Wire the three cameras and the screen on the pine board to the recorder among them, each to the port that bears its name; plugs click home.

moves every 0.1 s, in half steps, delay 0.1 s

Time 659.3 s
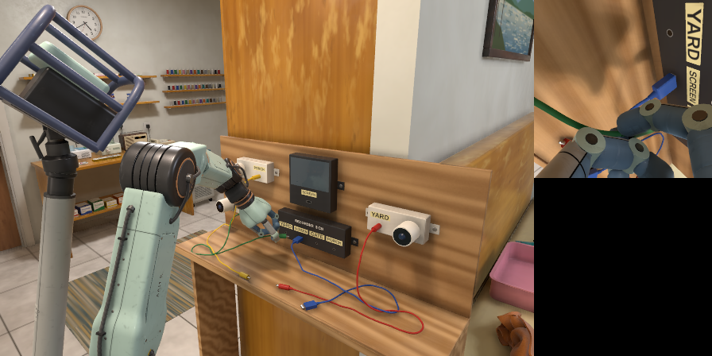C516 R505615485553583519585448489014t500528602i508499628m491500629e453538392

R523496487516466500500
R523502487516468500500
R523506487515466500500
R522508490513468501500
R523508492515468500500
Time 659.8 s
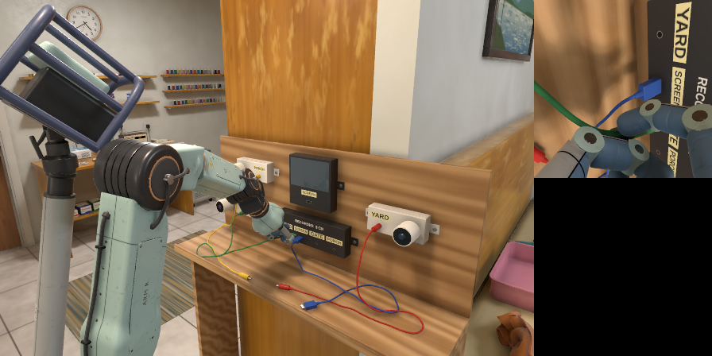C516 R511615483542578546585449509014t500528602i508499628m491500629e450535379

R521514492513470501500
R519514495512474499500
R520516496512476499500
R520522498512474499500
R521528502513472501500
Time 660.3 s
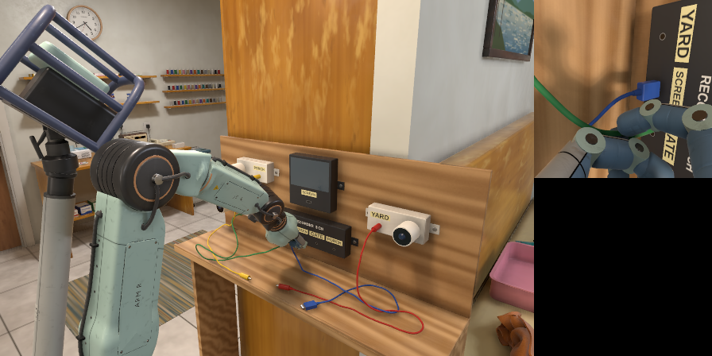C516 R516618481529572564581447524014t500528602i508499628m491500629e449535380

R523532506512476499500
R519534509510484497500
R512528507506490498500
hold
hold
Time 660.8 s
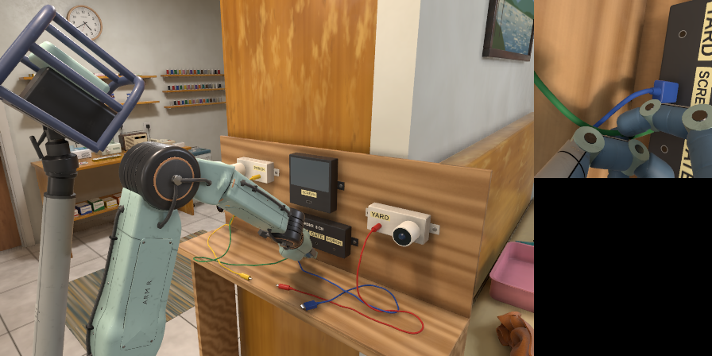C516 R521626482517566573576444533014t500528602i508499628m491500629e456538387

R498500501
hold
R505496496
R512486490497502503500
R517480487497504503500
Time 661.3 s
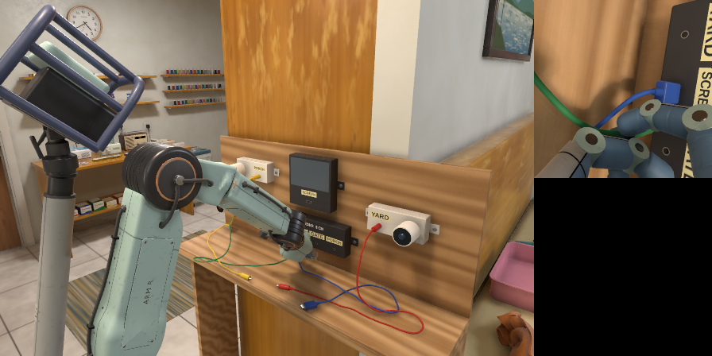C516 R522626482516566574576444533014t500528602i508499628m491500629e456538387

R520478488497504503500
R517486493
R512496499
R509504504
R507506504
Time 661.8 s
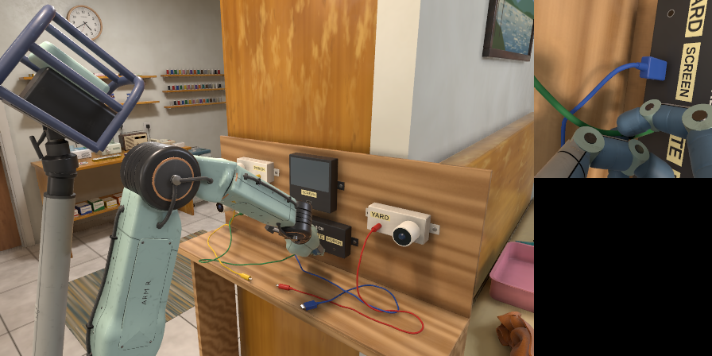C516 R526622480517568572578446533014t500528602i508499628m491500629e456537386

R507506504
R507506504
R508504506
R506500507
R507498510
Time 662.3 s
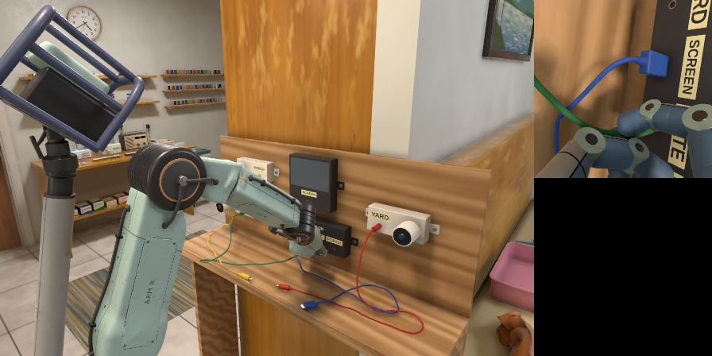C516 R528624481517568572578446533014t500528602i508499628m491500629e458538388

R510498514
R515500517
R516500518
R518502520
R521502521
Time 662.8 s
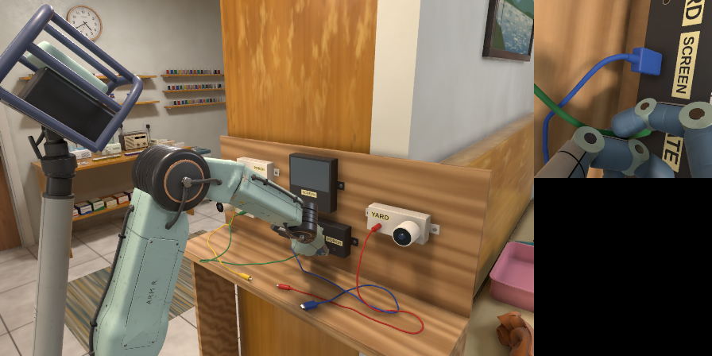C516 R530623483517568572578446533016t500528602i507495625m491495626e460539389

R516502518
R513502515
Rt500500499
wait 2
R507504510
R501504502
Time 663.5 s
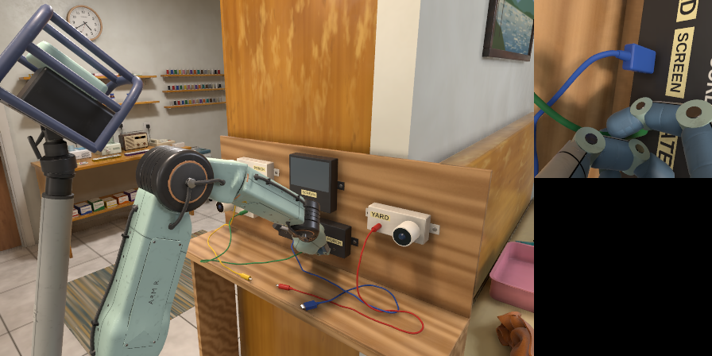C516 R531623484517567572578446532018t500528601i507492623m490492624e461540391

R495504497498500501500
R493502496
R493502496
R495502495
Rt500500501
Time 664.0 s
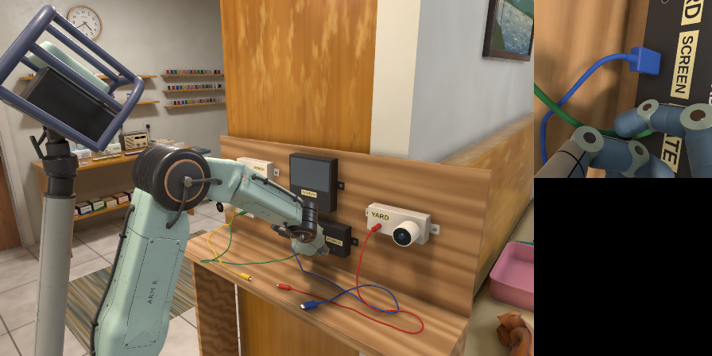C516 R530623483517568572578446532014t500528601i507498627m491498629e459539389

Rt500500499
R498500499i486499491
Rt500500499m514499490
Ri490500494m511499494
Rt500500501i513507506m488506504
Ri516511511m484511510
Rt500500502i515512510m485514510
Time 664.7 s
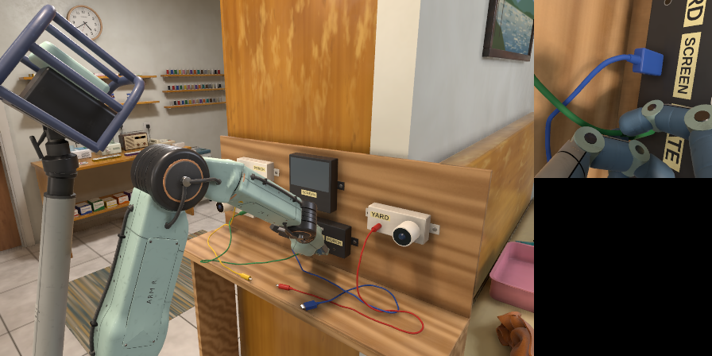C516 R529623482517568571578446533018t500528601i511502631m488502631e459539389

Ri514511508m487512508
Ri504504505m497504505
Ri499500504m502499504
Rt500500499i496498504m505498504
Rt500500498i498500504m503499504
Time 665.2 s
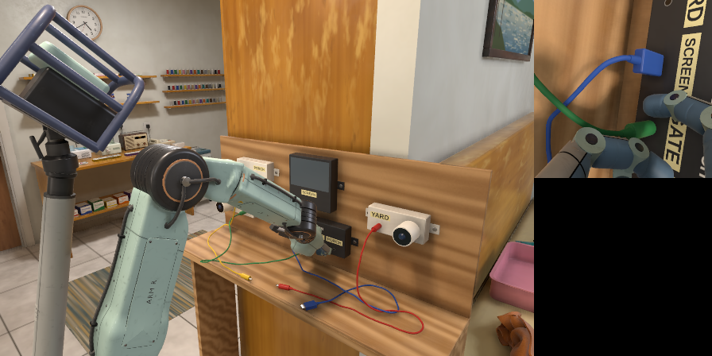C516 R529623482517568571578446533040t500528603i524513643m475513643e459539389

hold
hold
R486492481500498500500t500487514i509505494m491505494
R473484464499494498500t500460530i505503486m495503486
R473482462500484494500t500456529
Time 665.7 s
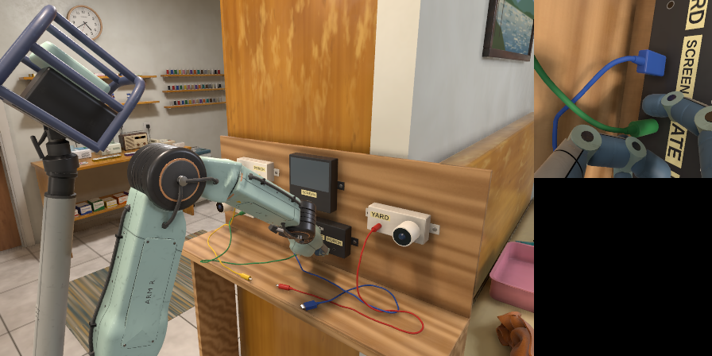C516 R527622480516568572577446534038t500522608i526515643m475514643e458538388

R481492470502472491500i497498492m503499492
R487500477499466490500i492495498m507496498
R490500478499464488500i489494500m511494500
R490500478501464487500t500501500i498499499m502499499
R490502480501462487500t500507496i493496494m508495494
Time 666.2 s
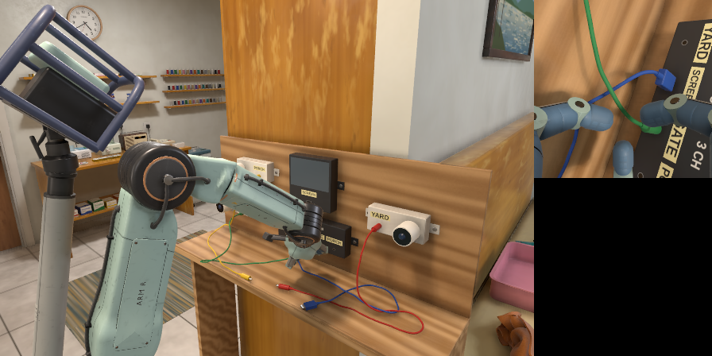C516 R522620472503567574560439552026t500482632i519511633m480511633e455537385

R493504481499462488500t500500499i497498498m503498498
R493504483499464490500t500505496i489493494m512493494
R493504483501464489500t500509494i483490490m517490490
R495504483501464487500t500513492i481489487m519489486
R495504483501464487500t500493505i506504506m494504506
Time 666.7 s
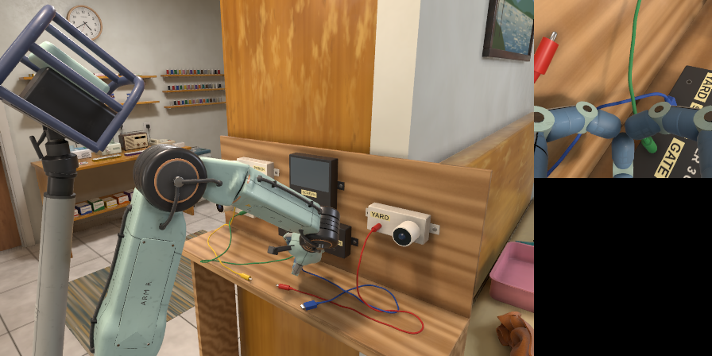C516 R519621467484567572532434568001t500491627i507504625m493504625e459538387

R493506483499464488500
R496506487499464490500
R496506487501464489500
R496508487501464487500
R496508487501464487500
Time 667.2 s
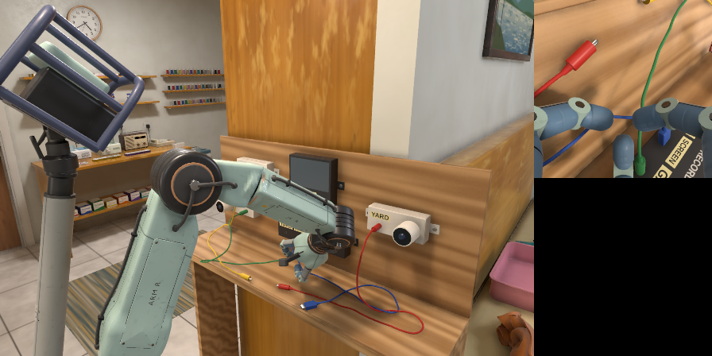C516 R518623463469569565500432573019t500482633i515509632m485509632e465541389

R496508487499464488500
R496508487499464488500
R497508488501464487500
R497508490501464489500
R497508490501464489500
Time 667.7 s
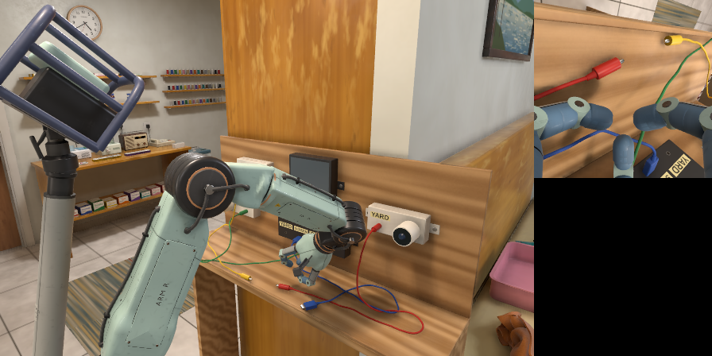C516 R516625459457574552468434568020t500482633i516509632m485509633e470543391

R497510490501464487500
R497510490499464488500
R497512490499464488500
R498512494501466487500
R499512496501468489500
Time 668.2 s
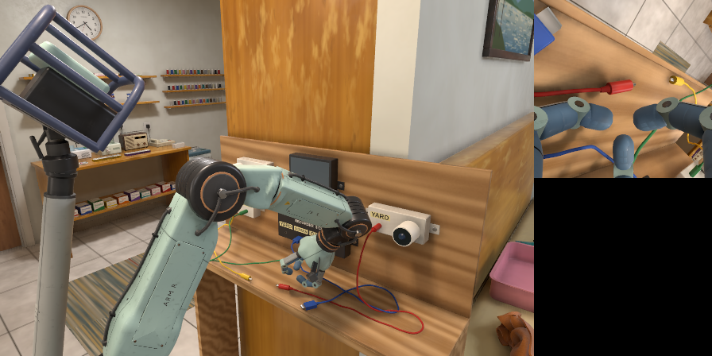C516 R515628456451579537440439552020t500482633i516509632m485509633e474546395

R499510496500472492500
R499508498500480494500
R499506498499488496500
R500502500499496498500
hold
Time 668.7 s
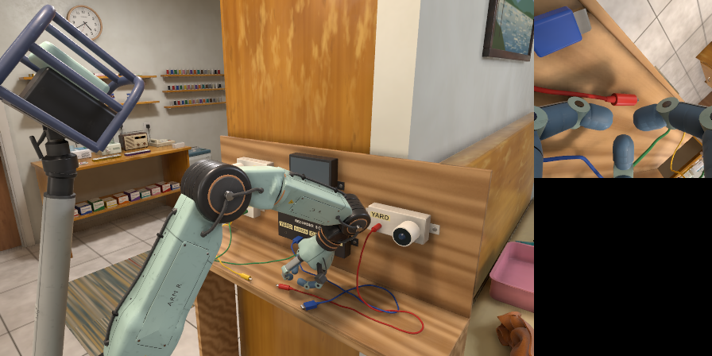C516 R515630455449582527428443539020t500482633i516509632m485509633e476548397

hold
Rt500505504
Rt500513504
Rt500519495
Rt500524484
Rt500524482
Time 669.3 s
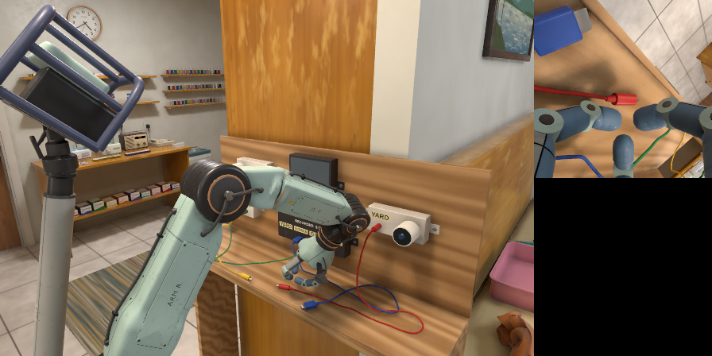C516 R515630455450582527428443539012t500493636i516509632m485509633e476548397

Rt500521480
Rt500518481
Rt500513484
hold
hold
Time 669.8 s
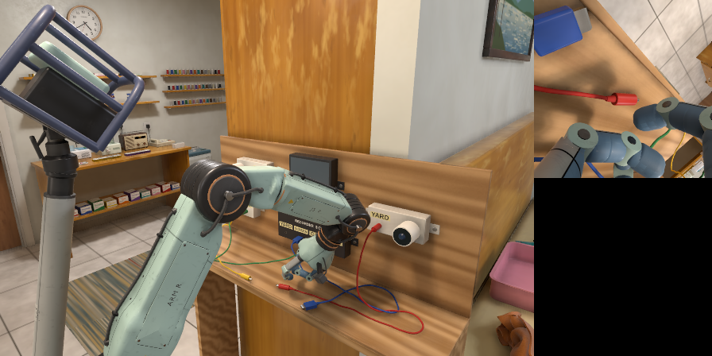C516 R515630455450582527428443539025t500525606i516509632m485509633e476548397

R497516505500494500500
R493532510500488500500
R493542512500488500500
R494542510500492500500
R497534505
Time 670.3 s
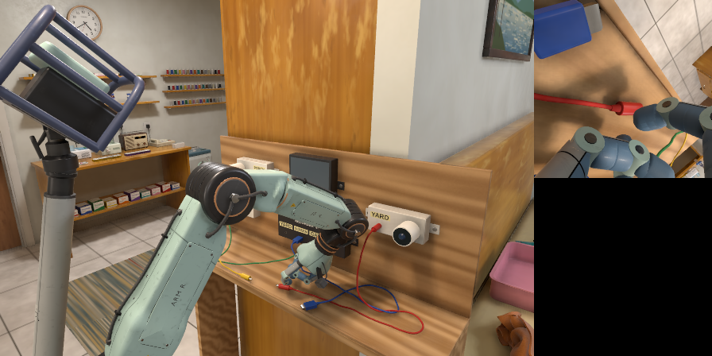C516 R514636456448582524426443535027t500529602i516509632m485509633e478550399

R501522502500498500500
R500512500
hold
R500500500t500500499
hold
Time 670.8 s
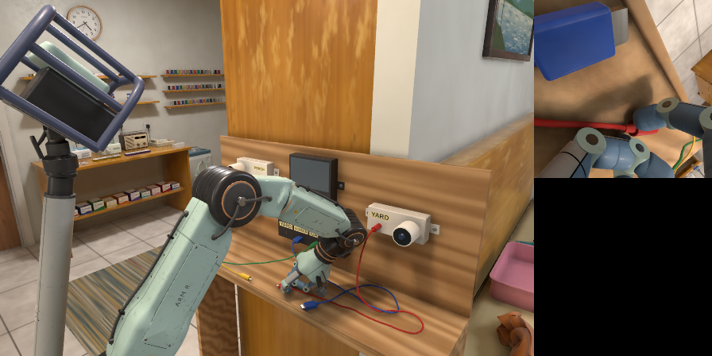C516 R514641457447582523425443533027t500528602i516509632m485509633e480552401

Ri491495502m509495502
Ri490494499m511493498
Rt500500501i488493495m512492494
Ri485492489m515491488
Rm515493488
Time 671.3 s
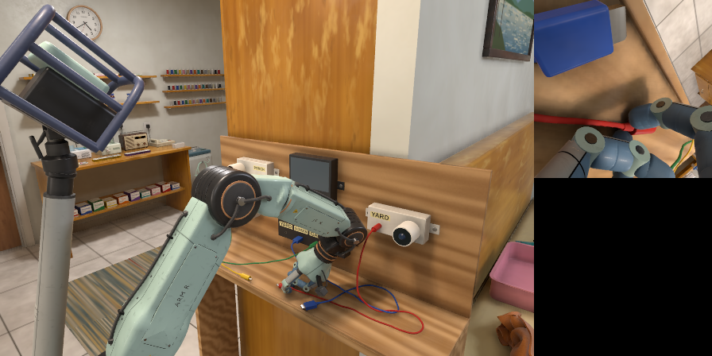C516 R514641457447582523425443533022t500529601i513506635m488506635e480552401

Ri489496493m510497493
Ri490499494m509499495
Rt500500499m509500495
hold
hold
R502480499
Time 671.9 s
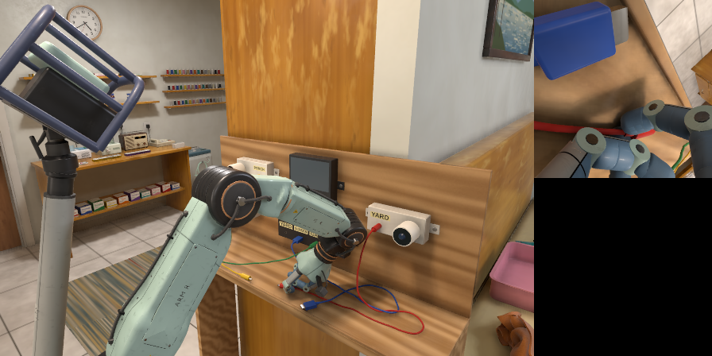C516 R514641457447582523425443533014t500529601i509502631m492501631e480552401

R504456501502502499500
R504440505502508499500
R501434512500518500500
R497440518502528501500
R493452521502534501500
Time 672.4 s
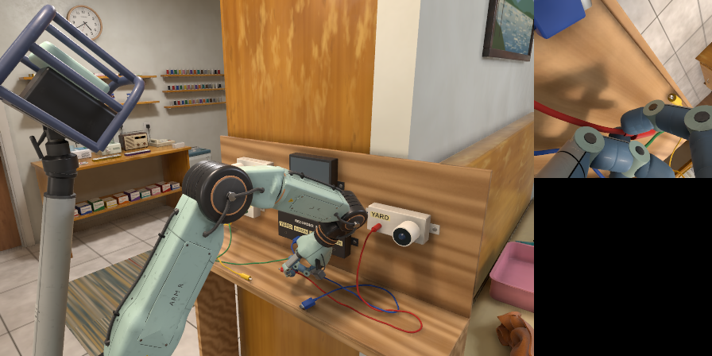C516 R515628459450582528428443540014t500529601i509502631m492501631e477549398

R489464522502536501500
R488470524502536501500
R489474526504536501500
R489478526504538501500
R487484527502538501500
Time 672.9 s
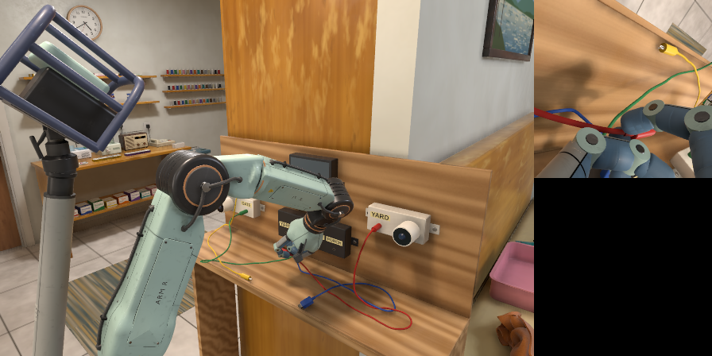C516 R512619466462581546445441559014t500529601i509502631m492501631e467542393

R485486529502536501500
R487488529502536501500
R487490527502536501500
R485492527504536499500
R485494529504538499500
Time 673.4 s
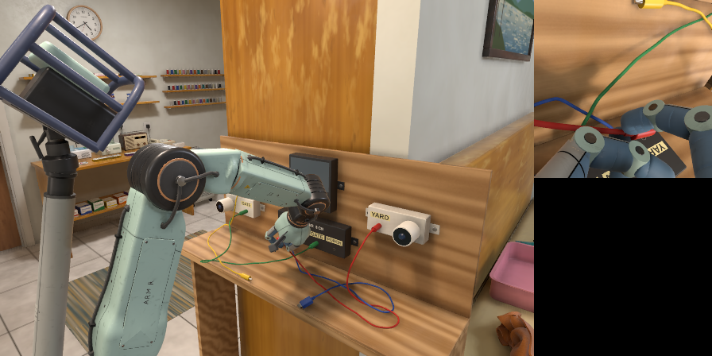C516 R509616474479579557469439573014t500529601i509502631m492501631e458538387

R485496529502538501500
R486500531502538501500
R488502530502536499500
R487504529502536499500
R487504529502536501500
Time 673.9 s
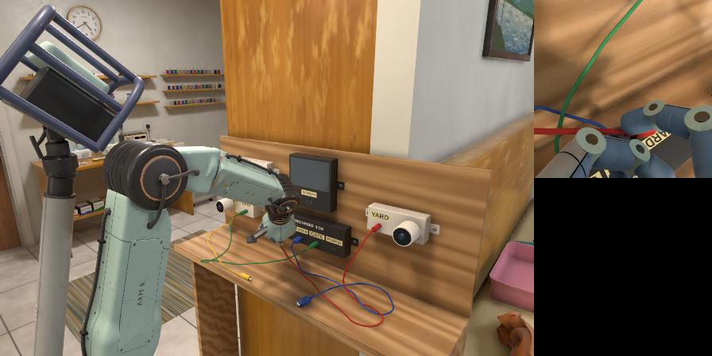C516 R506616482501578563496437578014t500529601i509502631m492501631e452536382

R487506529502538501500
R487510529502538501500
R487512529502538501500
R489514528502538501500
R489514528502536501500
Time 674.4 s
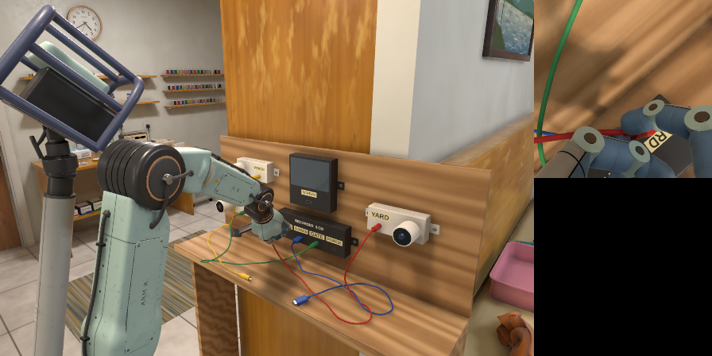C516 R503618490521577560523436573014t500529601i509502631m492501631e451535381

R489518528502536501500
R494520529504538501500
R497526528504538499500
R501528525504534499500
R502530522504526499500
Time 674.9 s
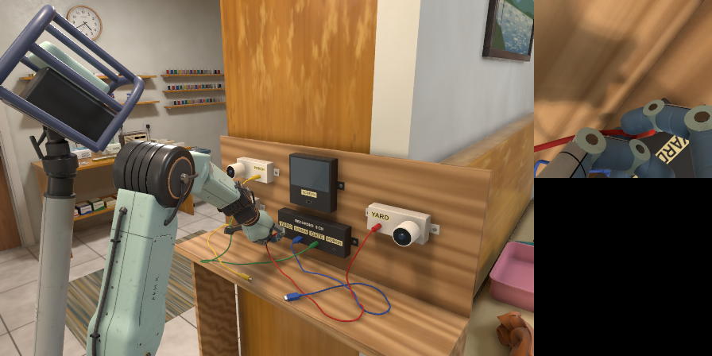C516 R501624497540575552545434560014t500529601i509502631m492501631e453537388

R505532519502518499500
R505524509
hold
hold
R500498500
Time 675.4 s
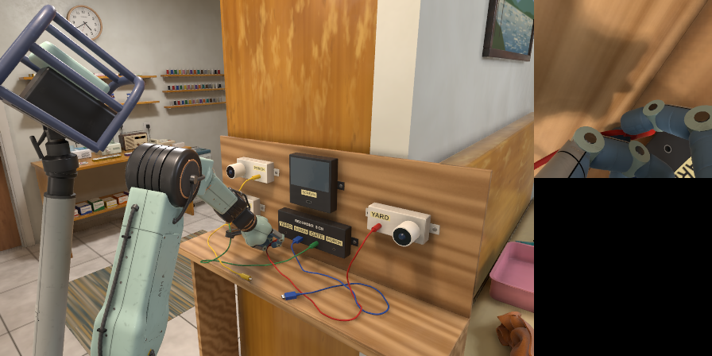C516 R502629500546575548551434555014t500529601i509502631m492501631e455540396

hold
hold
R502488499
R505476496499496502500
R507470496497494503500
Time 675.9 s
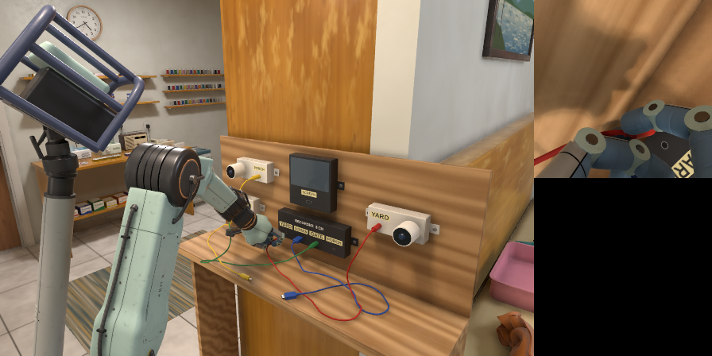C516 R502628500545575548551434555014t500529601i509502631m492501631e455540395

R507474496
R506486500498498501500
R509496502
R511502503
R511504503
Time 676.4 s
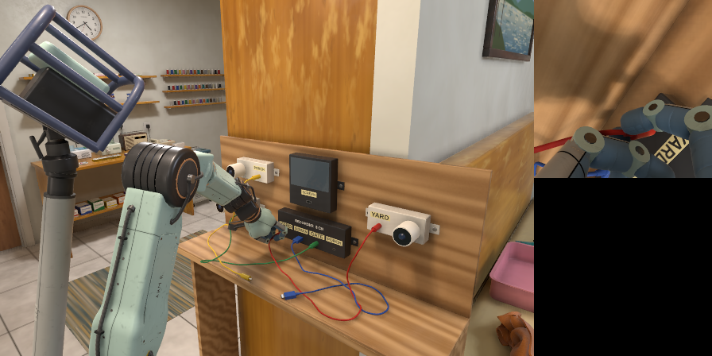C516 R505623500543576548550435557014t500529601i509502631m492501631e455539393

R509504502
R509504502
R508502506
R507500510
R510498512
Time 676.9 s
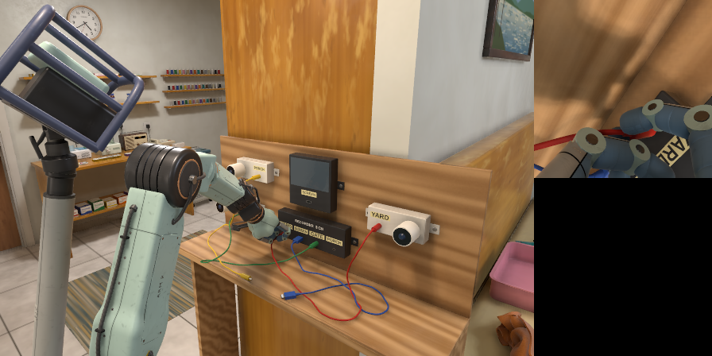C516 R507624501543576548550435557014t500529601i509501630m492500630e455540395

R513500515
R515500517
R516500518
R518502520t500500501
R521504521
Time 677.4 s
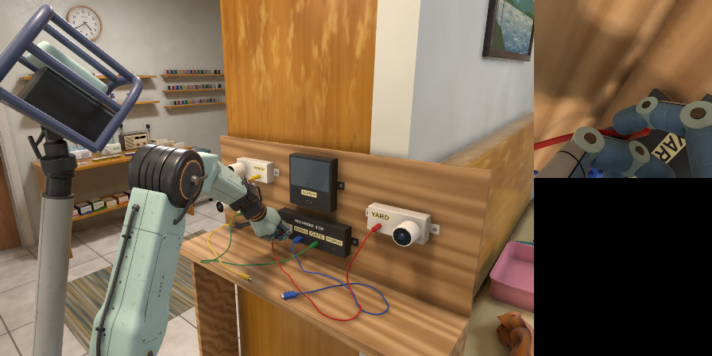C516 R508623503543576548550435557016t500529601i509495627m492495626e456541397

R516506518
R513504515t500500499
hold
hold
R504504507
R498504499500500500500
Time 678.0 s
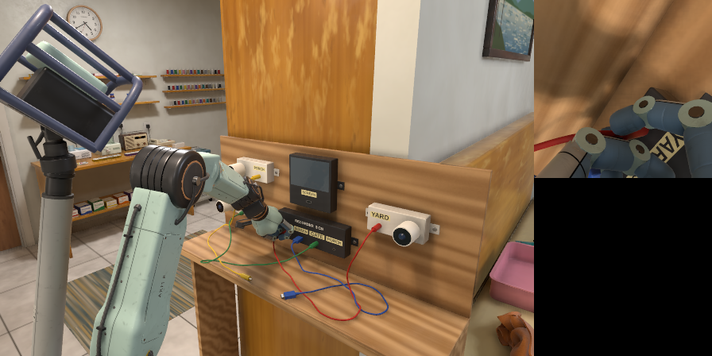C516 R509623504543576549550435557017t500529601i508494626m492493625e457541398

R495504495
R492504494
R495502495t500500502i490503496
R495502495i490500494m510501495
Rt500500501
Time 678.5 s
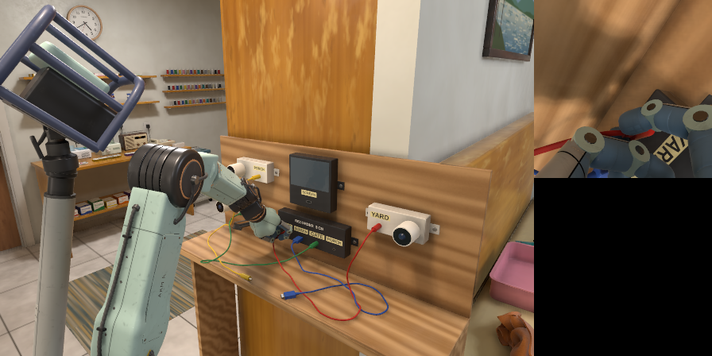C516 R508624502543576549550435557014t500528602i508501630m491500630e456540396

Rt500500499m510498493
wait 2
Ri512507504m488507504
Ri516511510m484511510
Rt500500501i516512510m485513510
Ri514510507m486511507
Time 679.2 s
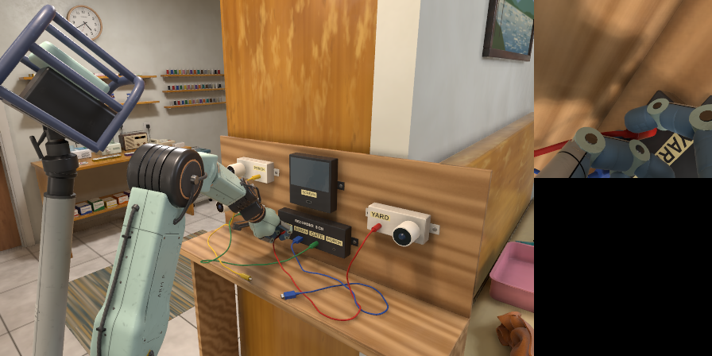C516 R507624502543576549550435557024t500529602i515506634m485505634e456540396

Ri504503505m496504505
Ri499500504m502499504
Ri496498504
Ri497499504m503499504
hold
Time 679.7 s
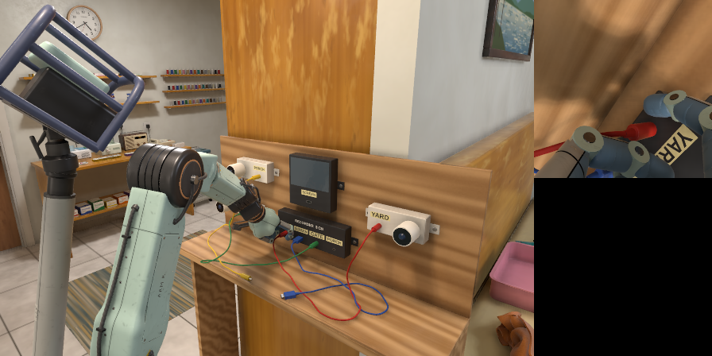C516 R507624502543576549550435557040t500529602i524514644m476513644e456540396

hold
R492482479t500489511i509505496m491505496
R487468460500498500500t500463527i504503486m496503486
R489470453498486501500t500455528
R496484457496472499500i498499491m502499491
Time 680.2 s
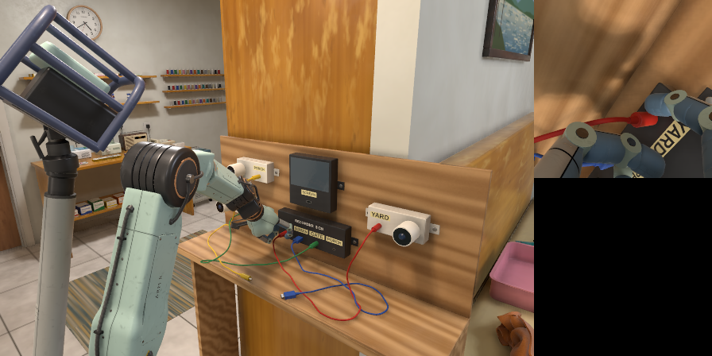C516 R506621498543576549550435557037t500517614i527515642m473515642e454538391

R502490464495464497500i494496497m507496497
R505492465495462497500i489493499m511493499
R508496469495462497500t500503498i495497497m505497497
R508498471495462497500t500500501i497498500m503498500
R506500471495460497500t500503499i496498498m503498498
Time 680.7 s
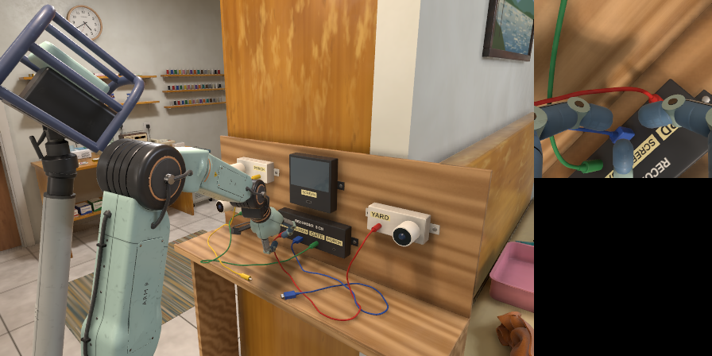C516 R506618488528577557529437572024t500483632i519511632m482511632e451535381

R506500471498460499500t500507496i489493494m511493494
R507502473498460499500t500514490i481489486m518489486
R509502474495462497500t500496501i500500502m500500502
R509502474495460497500t500491505i506504506
R509502473497460497500
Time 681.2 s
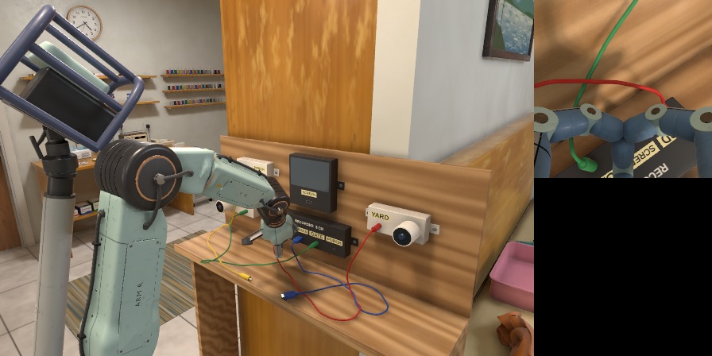C516 R508618480508579561501439579001t500492627i507504626m492504625e450535381

R509504474497462497500
R509506474495462497500
R511506474495462497500
R511508474495462497500
R510506476495464497500
